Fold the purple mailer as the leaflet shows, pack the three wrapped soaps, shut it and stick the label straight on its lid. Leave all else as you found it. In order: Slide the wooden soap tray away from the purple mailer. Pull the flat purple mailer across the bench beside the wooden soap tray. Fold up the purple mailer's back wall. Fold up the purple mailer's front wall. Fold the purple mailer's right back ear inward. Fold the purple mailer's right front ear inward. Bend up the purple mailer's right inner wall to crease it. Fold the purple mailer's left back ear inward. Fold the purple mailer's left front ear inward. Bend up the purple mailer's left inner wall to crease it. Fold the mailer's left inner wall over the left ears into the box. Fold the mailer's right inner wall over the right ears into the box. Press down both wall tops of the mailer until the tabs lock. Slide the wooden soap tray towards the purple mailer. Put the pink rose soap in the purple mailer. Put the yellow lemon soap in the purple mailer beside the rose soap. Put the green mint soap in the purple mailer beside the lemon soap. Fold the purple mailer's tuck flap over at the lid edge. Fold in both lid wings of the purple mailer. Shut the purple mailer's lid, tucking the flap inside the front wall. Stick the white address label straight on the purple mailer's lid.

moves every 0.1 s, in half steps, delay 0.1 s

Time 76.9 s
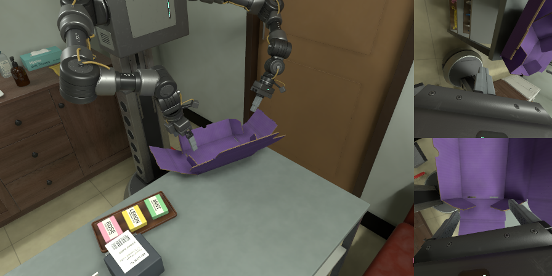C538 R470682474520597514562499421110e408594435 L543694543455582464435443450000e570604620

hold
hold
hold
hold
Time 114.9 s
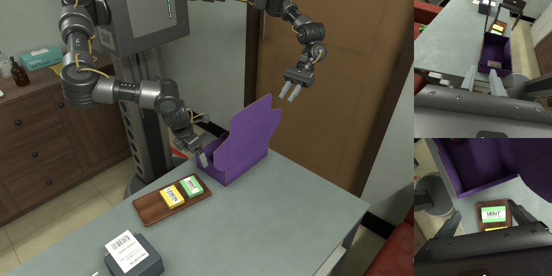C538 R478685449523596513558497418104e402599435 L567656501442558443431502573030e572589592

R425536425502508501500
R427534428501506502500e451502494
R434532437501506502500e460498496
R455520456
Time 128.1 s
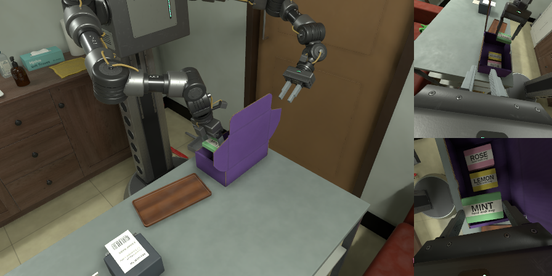C538 R498683471523596513569493428085e426600443 L567656501442558443431502573030e572589592

hold
R512536489
R521574478502502501500
R518602481503502503500
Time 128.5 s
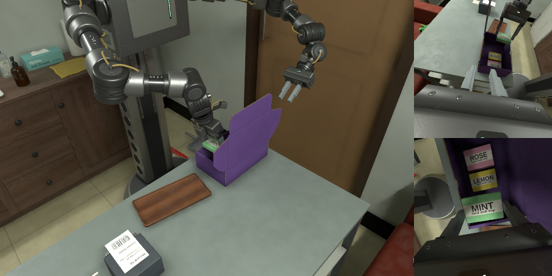C538 R499688469523596513569493428085e428604446 L567656501442558443431502573030e572589592

R509602487503500503500e526546535
R501576496
R499544498
R500520500
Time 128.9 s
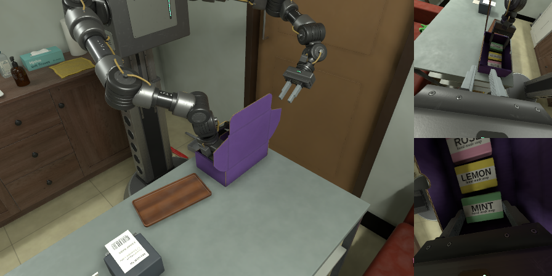C538 R502705467521597515569496428085e432611451 L567656501442558443431502573030e572589592

R498510501500500500513
hold
hold
hold
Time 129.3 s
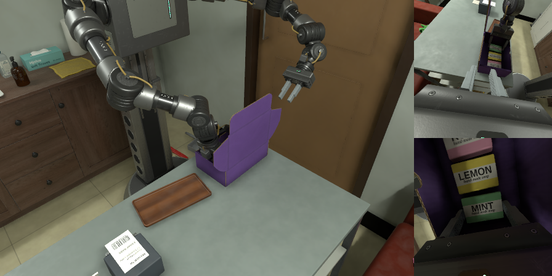C538 R501707467521597515569496428096e432612452 L567656501442558443431502573030e572589592

R500492500
R498452501499500498500
R499412502497500497500
R490396511497500497500
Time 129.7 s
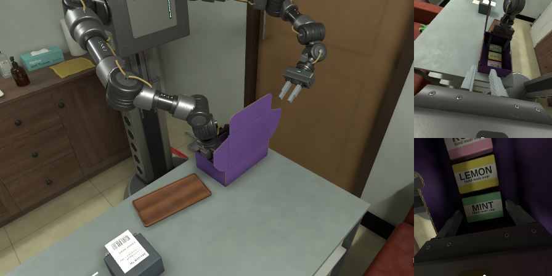C538 R501701467522596515569495427098e430608448 L567656501442558443431502573030e572589592

R482408519497500497500
R484436517
R490466511
hold
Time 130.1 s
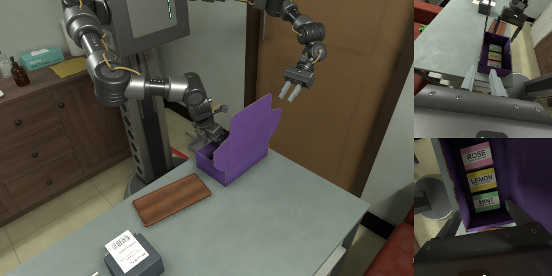C538 R499685470524596512568492428098e426601444 L567656501442558443431502573030e572589592

hold
R500500500
hold
hold
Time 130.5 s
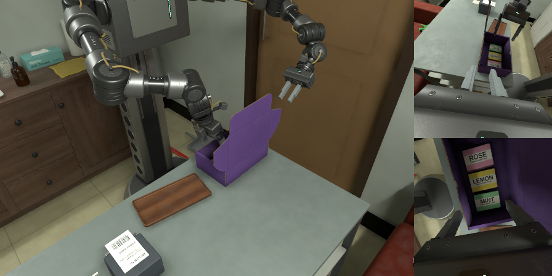C538 R499684470524596513569493428098e426601444 L567656501442558443431502573030e572589592

R517460508503498495460 L495510483502500506500
R535420516504498491460e508458492 L493522467503502512500
R543396522505498488460e512444491 L493522467
R538398527507498488460e513448493 L497512482502502506500
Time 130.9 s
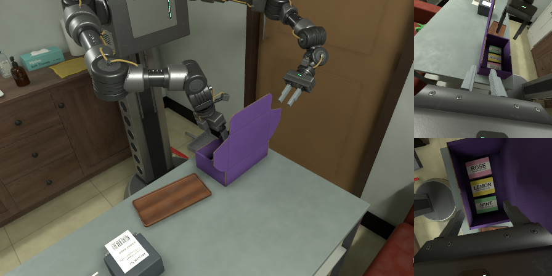C538 R504672473528595515569491428074e428595442 L566659496438556444432498573030e570591584

R535394532507496488460 L498504494
R534394535508496490460
R535396532508498490460
R541400529508500490469
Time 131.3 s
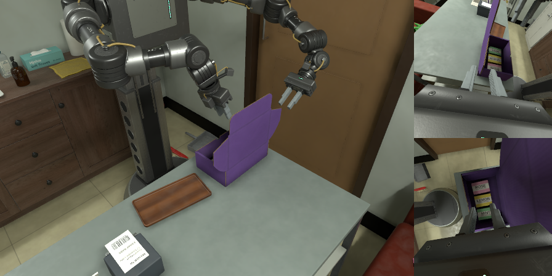C538 R511651479535591520569489429016e431585442 L566659496438555445432497574030e569592582

R551402522510500489500 L500500500
R561408513510498489500
R576420499512498491500
R587438486512500491500
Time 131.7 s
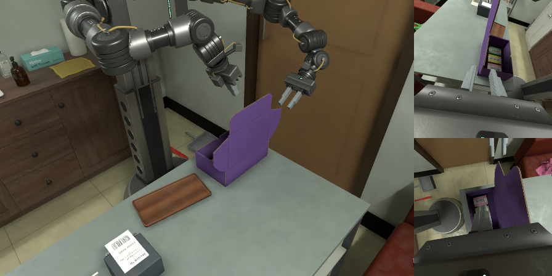C538 R523633482541587527569489429000e437576445 L566659496438555445432497573030e569592582

R597458466510502491500
R600474455508502492500
R595492451507502494500
R583500454505502497500
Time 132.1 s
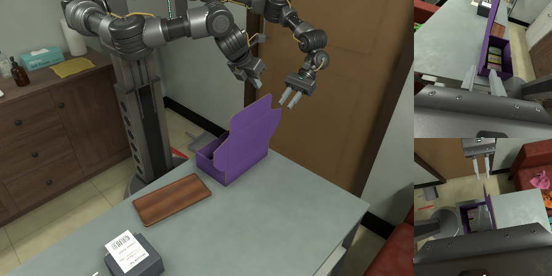C538 R542626474546583532568491427000e449571454 L566660495438555445432497573030e569592582

R557504464503502497500
R530502480
R510502491499500498500
R501500496
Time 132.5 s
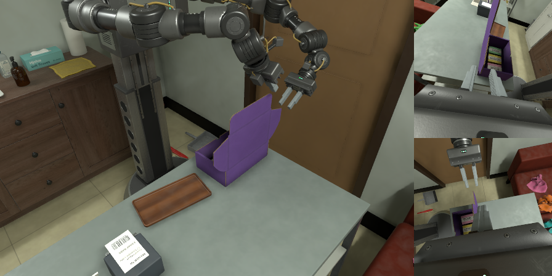C538 R550627470547582534568491427000e458568463 L566660496438555445432497573030e569592582

hold
hold
hold
R501516502 L477520483500498500500
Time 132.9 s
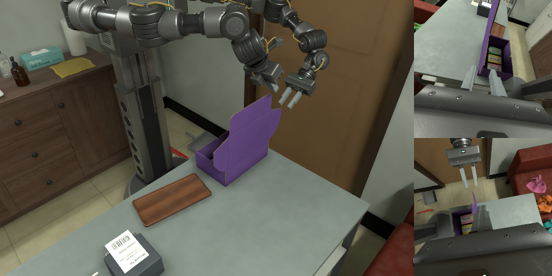C538 R550627469547582534568491427000e458568463 L566660495438555445432497573030e569592582

R498532501 L455536464
R496544501 L453538463
R495542497 L473524474499498498470
R496542501500498500500 L487510489499498496500
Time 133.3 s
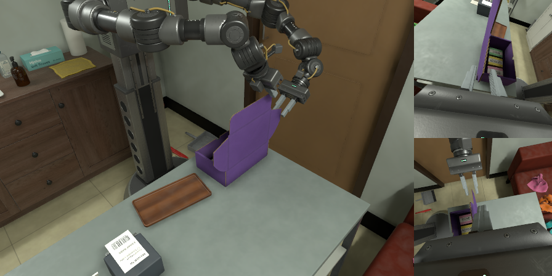C538 R550634469547582534568491427000e457573462 L559666489438556444431497573030e566597579

R499538504 L494502502499500496500
R498522509 L500498506498500494500
R496508507 L499500504
R493498504
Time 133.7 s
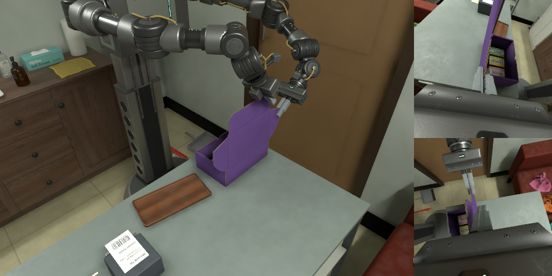C538 R549639471547582534568491428000e457577462 L558666490440557443431500573003e567597581

R487500507 L498500501499500498500
R472502526495500495500
R456502547489500490500 L498500501
R449504550483500484500
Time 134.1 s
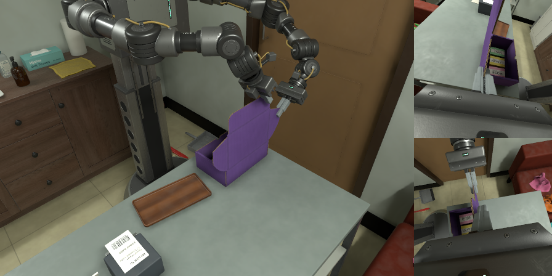C538 R545640475549582531568486428000e449581454 L558666490440557443431501573002e567597581

R454514547477500477500
R465524540475498476500
R471534532473498476500
R479544524473498476500
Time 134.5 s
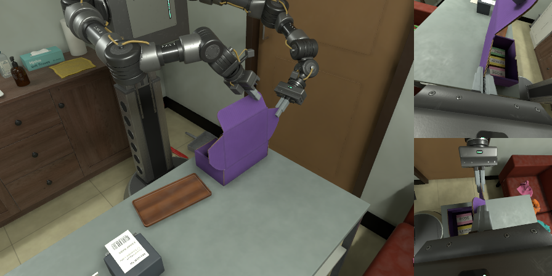C538 R537642482563576517563463432000e437590447 L557666490440557443432502574003e567597581

R484550519473498476500
R490554511473498476500
R497558505473498476500
R503560497473500476500
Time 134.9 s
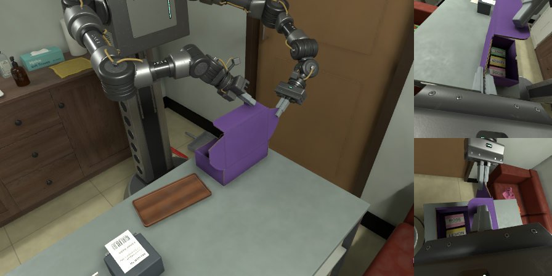C538 R536651485576565504555440441000e430603446 L557666490441557443432502573002e567597582

R512558489473500476500
R518556481471500477500
R524550473471498477500
R523538476477500481500
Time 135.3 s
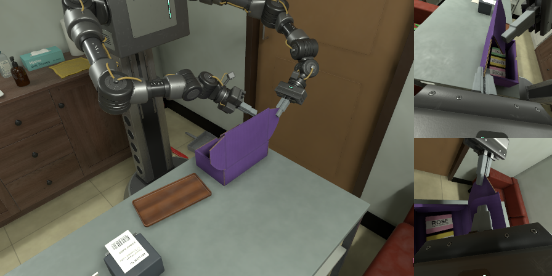C538 R539661482586551493543422454000e425614449 L558666490441557443431501572002e567597581

hold
R493500506503500503500
R471478524517500516500
R444462537524498521500e485462473
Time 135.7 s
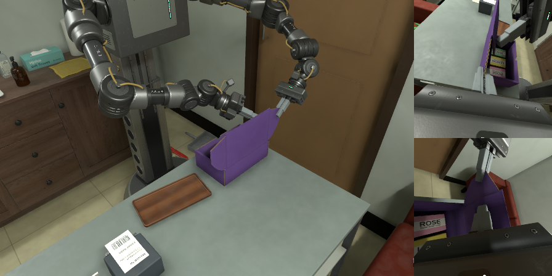C538 R537661483586551493543422454000e424615449 L558666489441557443431500572002e567597581

R422456543527496518500e471460466
R406460537529494515500
R398466520528494513500
R399474491528494511500
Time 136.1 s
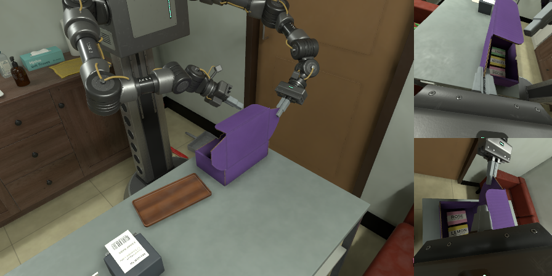C538 R520653489580560506551437442000e415608442 L558666490441557443431501572002e567597581

R404482459528494511500
R409488437526494512500
R410490426526494512500e389456469
R412492426526494512500e391456477
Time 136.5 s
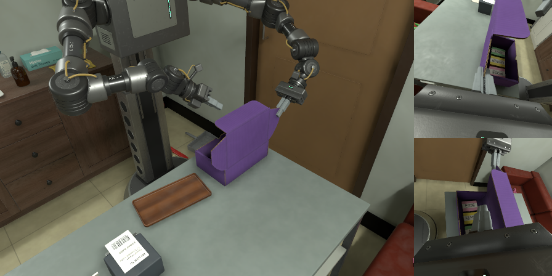C538 R501650479575563520558452434000e394602434 L558666490441557443431501572002e567597581

R414492425525494510526e397458486
R425500420527496509500
R442512412528496511500
R462524402526494512500
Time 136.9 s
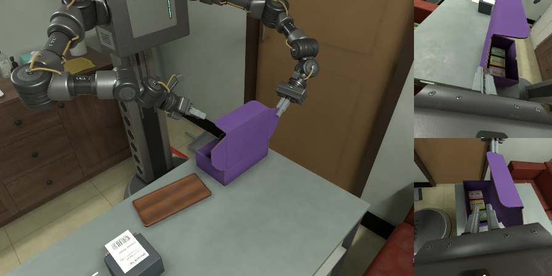C538 R486650463570563534562469428026e376595433 L558666490441557443431501572002e567597581

R481532397525494510500
R502538396525496510500
R522536401525496510500
R538528409525496510500
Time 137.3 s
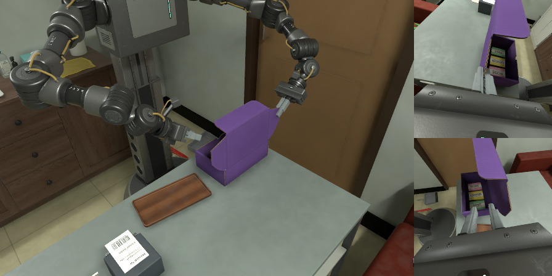C538 R485657442564561547567487427026e384595432 L558666490441557443431501572002e567597581

R547522419523496508500
R544514439516498506500e620480510
R530506463507498504500e582482514
R512502484
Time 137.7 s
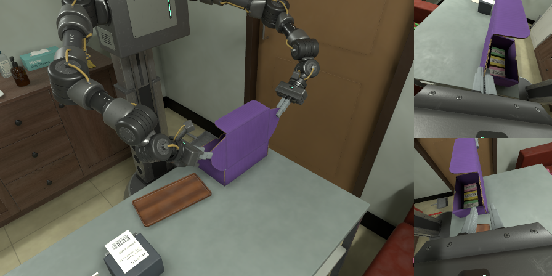C538 R493660429560557556569499427026e406592434 L558666489440557444431500573002e567597581

R503500495501500502500
hold
R500500500
hold
R502504506 L500500500500500500504
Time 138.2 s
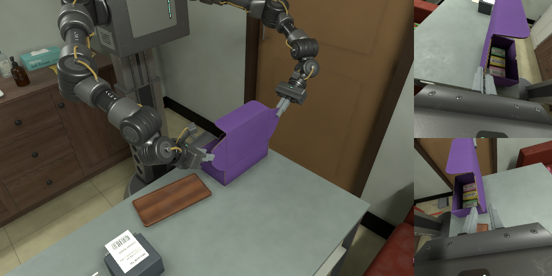C538 R494660429559557556569500427026e408592434 L558666490441557443431500573002e567597581

R515520525498504499500
R526534543
R525532541
R521522524500502500500
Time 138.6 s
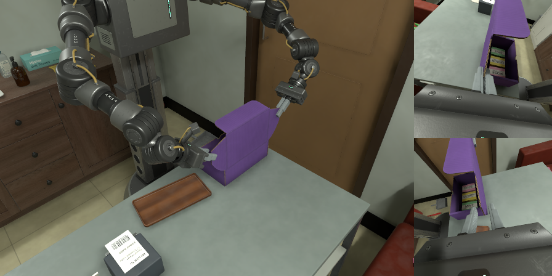C538 R497664434561558555568499426026e407597435 L558666490441557443431501573002e567597581

R511512512
hold
hold
R499498498500500500494
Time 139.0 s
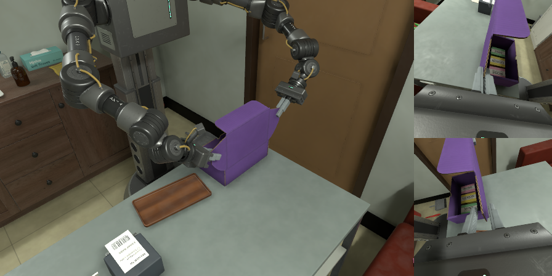C538 R499666437561558554567499426026e408598436 L558666490441557443431500573003e567597581

hold
R500500500
R498500501500500500494
hold
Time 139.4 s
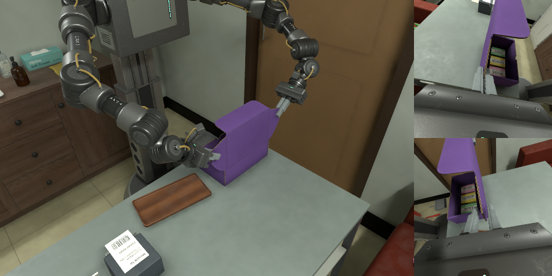C538 R499666436561558554567499426014e408598436 L558666490441557443431500573003e567597581

R500500500500500500495
hold
R501500502500500500497
hold
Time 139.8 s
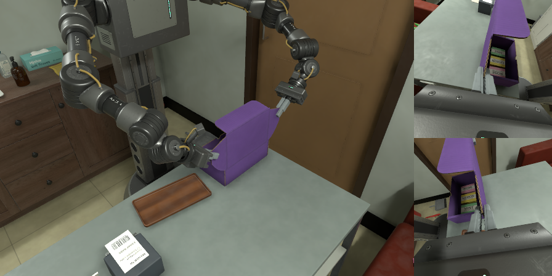C538 R499666436561558554567499426003e408598436 L558666490441557443431500573003e567597581

R500498500500500500497
hold
hold
R499500502500502500504 L498500501500496500500
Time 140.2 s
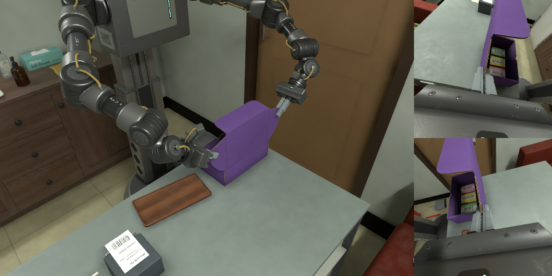C538 R499666436561558554567499426002e408598436 L558666490441557443431501573003e567597581

R496502507499518498500 L491502504500482500500
R491502515498532499500 L484502510499468498500e518522584
R489502520498542499500 L479502514499460498500
R490502519499544498500 L479502514498458499500
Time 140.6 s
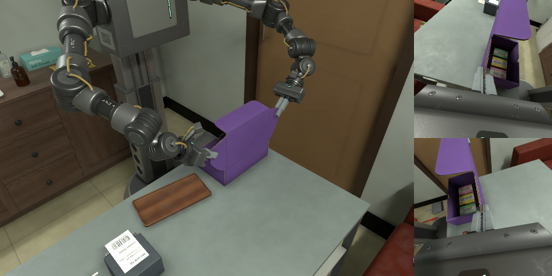C538 R498666438568558544556498417002e394604435 L556666491450558435421502562003e570601594

R492502519499544496500 L478502510498458499500
R494502518497542497500 L478502510497458497500
R493504522497542497500 L475504509497458497500
R493504522495542497500 L475504509497460497500
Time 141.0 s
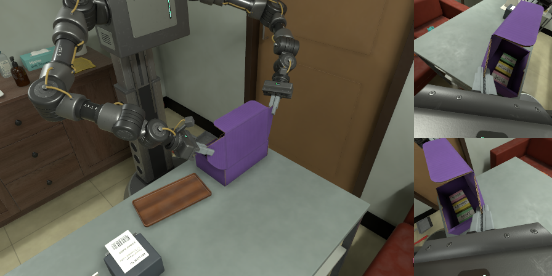C538 R496667441579557521529495404003e379611438 L553667493473557422407505536003e569607608

R494504524495542497500e469528516 L475504507497460497500
R496504524495540497500 L475504507495460497500
R498506523497542495500 L474506505495460497500
R498506523497542495500 L474506505495460497500e479542499
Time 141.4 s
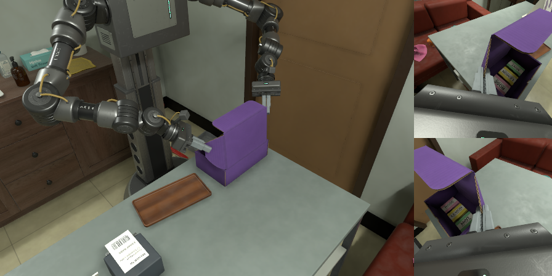C538 R494667446583555495499492400003e374618442 L549667495498555416401508507003e566614613

R500506525497542495500 L474506503495460497500
R500506525497540495500 L476508502494460500500
R502508524498540492500 L475508500494460500500
R504508522500540492500e530570552 L477508500494460502500
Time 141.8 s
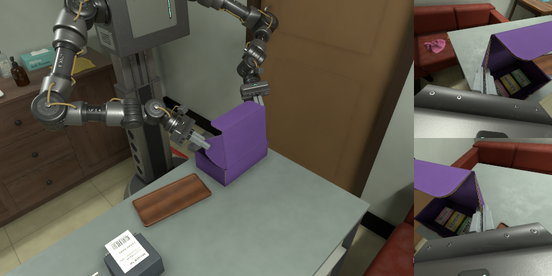C538 R494668450580551470470491405003e376630449 L544668496523551417403508478003e560626611

R506506521500540492500e546574558 L477508498492460502500
R506506521500540492500e563576568 L479508497492460502500
R507508519502542493500e582574578 L478508495493460504500
R508506516504540493500e595566585 L482506494493460506500
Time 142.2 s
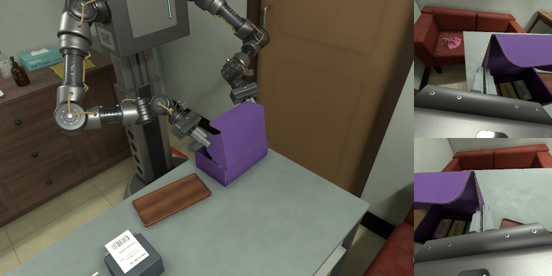C538 R495669454572547448444495417003e387644462 L540669495545547424413505451003e547640601

R510504516507538494500e594564598 L483504492494462508500e405558413
R510504514507536494500e585560610 L481504490494466508500e373576440
R498514517499526490500e540552599 L482514503490476503500e372578494
R486528524490512484500e487542576 L478530518483488492500e405562539
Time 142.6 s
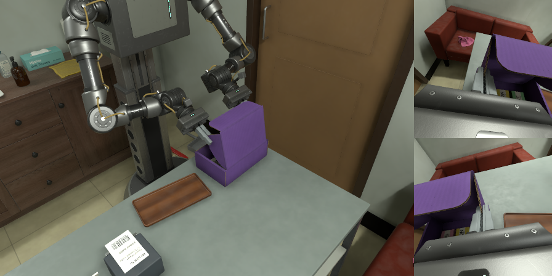C538 R497670456559546433425501434003e401656481 L538669494561545435428500431003e524654589

R478540526483502484500e451534558 L476542527480498487500e442542563
R479546524481500482500e448528555 L478548526479500485500e452532560
R482550519479500483500e454524553 L481552523481502484500e452528554
R484552517479498485517e464518543 L485554521481502484500e454524547
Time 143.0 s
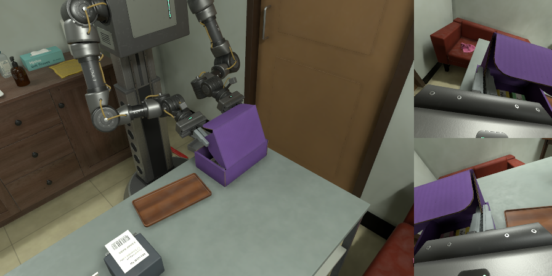C538 R492676461562529427423503436003e392662492 L533676498567529431429498430003e514661600

R488542511485498491500 L491542513487502489500e467516533
L496524507
L501510502
hold
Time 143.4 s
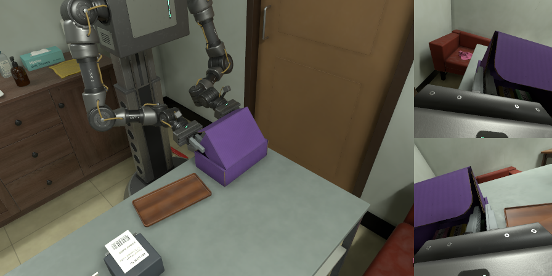C538 R490683463565518426424502435020e389663495 L531682500568518429428498431003e510663604

R479494522500500500500e474508527
R448486553500498500500e438516562
R436484554498490509500e417510545 L500504500501500502500
R447486528494478518500e418490488
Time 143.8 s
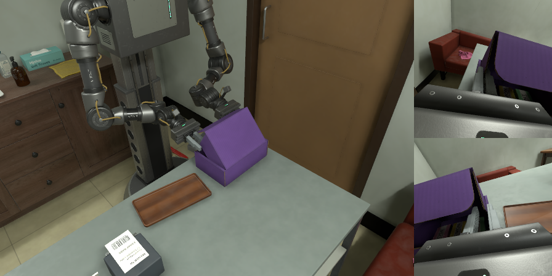C538 R484681470565520427425502434020e379665503 L531682500568518429428498431003e510663604

R461490502492470523500
R463494493492466525500
R467490492492466525500
R469486494493466527500
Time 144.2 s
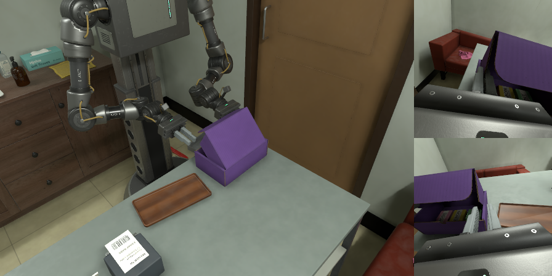C538 R476679471575527440441488420020e364658489 L531682501568518429428498431003e509663605

R480480495493468527500
R488474495492468525500
R495468495492466525500
R498462494493466527500
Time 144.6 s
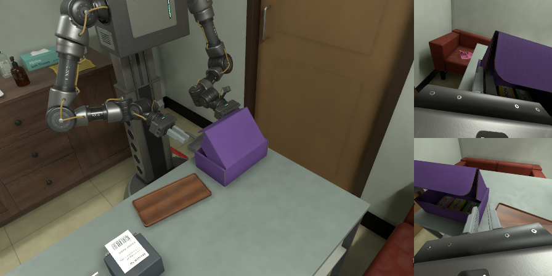C538 R472675470581538456463474411020e357647473 L531682501568518429428498431003e509663604

R500460494493466527500
R500460494492466525500
R498474494494476518500
R499488496499488511500
